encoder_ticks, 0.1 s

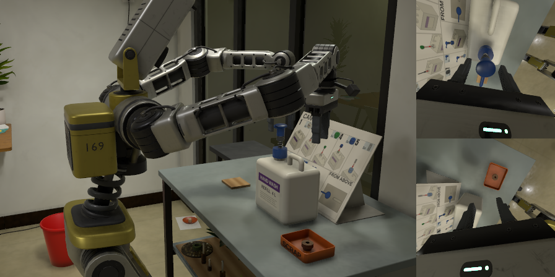R joints 116 40 -101 81 -71 99 96, 495 -229 311, 0 0 -100, -83 -56 0, 47. L joints 113 5 -107 57 -62 91 -41, 529 24 280, 0 0 -100, -100 0 0, 62. Torso joints 388. Base. Camera -209 -1184 612, 36 90 -26, 93 -38 -1
3371,2504,902,2966,1238,3179,3145,47,3339,2102,827,2696,1338,3082,1578,62,388,0,0,2048

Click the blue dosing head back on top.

3371,2504,902,2967,1238,3179,3145,47,3350,2097,834,2679,1343,3101,1571,62,388,0,0,2048
